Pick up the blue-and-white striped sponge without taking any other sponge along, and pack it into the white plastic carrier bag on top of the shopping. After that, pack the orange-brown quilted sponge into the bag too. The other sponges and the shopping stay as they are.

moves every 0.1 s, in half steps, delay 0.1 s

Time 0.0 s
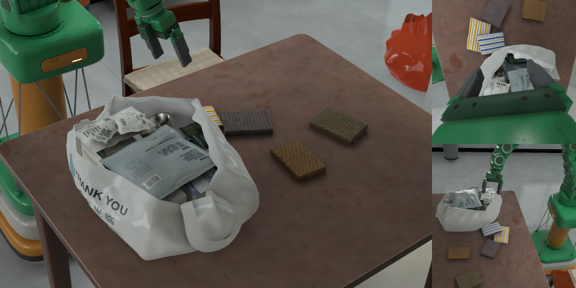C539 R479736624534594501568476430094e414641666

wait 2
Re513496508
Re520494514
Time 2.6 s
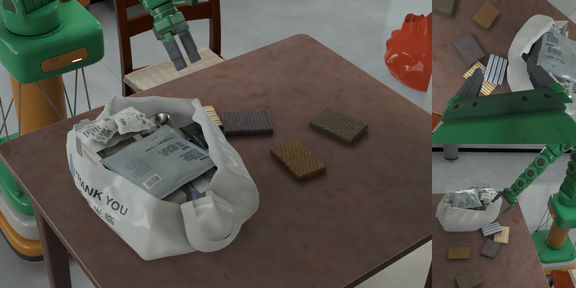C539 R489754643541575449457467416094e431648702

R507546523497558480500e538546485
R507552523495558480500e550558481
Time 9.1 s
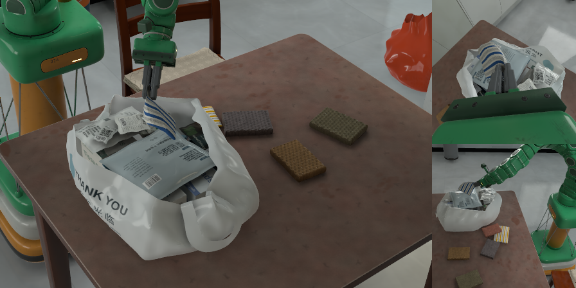C539 R466741586489566426401499514008e421662664

R478576454
R491584479e514546472
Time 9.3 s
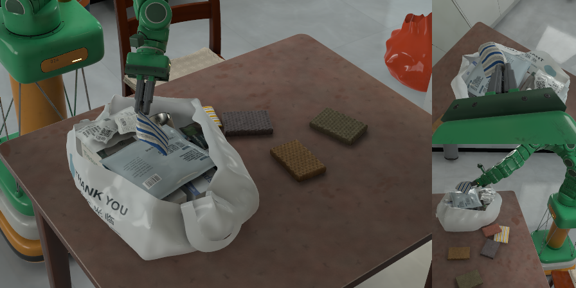C539 R462749578489566426401500515008e420669657

R497574494
R500558500
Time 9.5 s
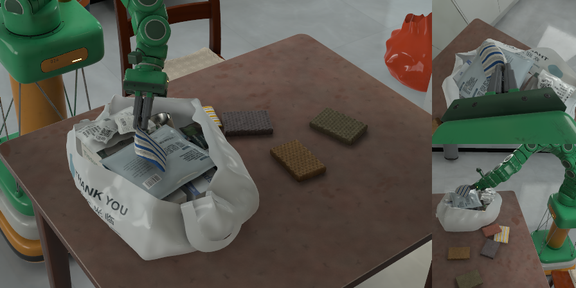C539 R461757577489566426401500515008e422673655

R502544502
R502524502
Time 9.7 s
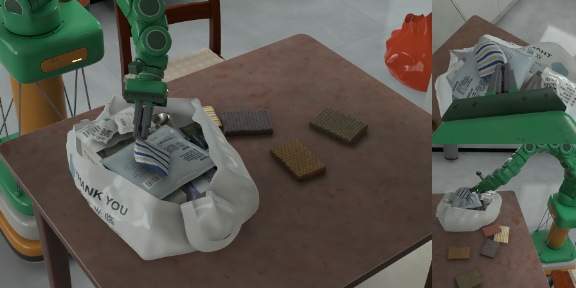C539 R461762577489566426401500515008e423676654

hold
hold
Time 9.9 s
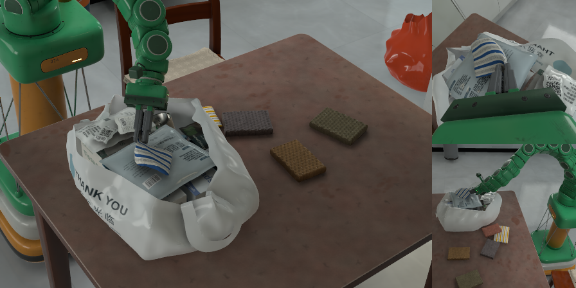C539 R462763577489566426401500515008e423677654

hold
R501498504500500500540
R501498504500500500540
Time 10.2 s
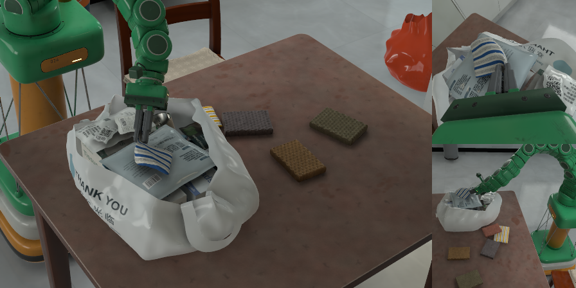C539 R462763577489566426401500515009e423677654

R501496506500500500540
R501492508500500500540
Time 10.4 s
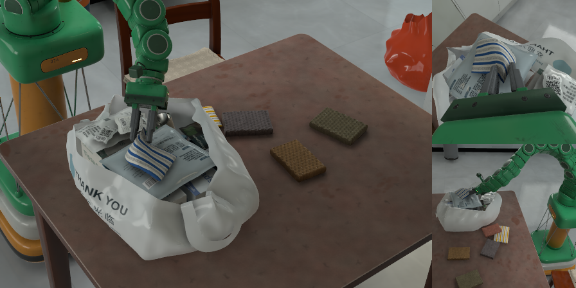C539 R462763578489566426401500515040e423676654

R502476512500500500540
R506458517500500500533
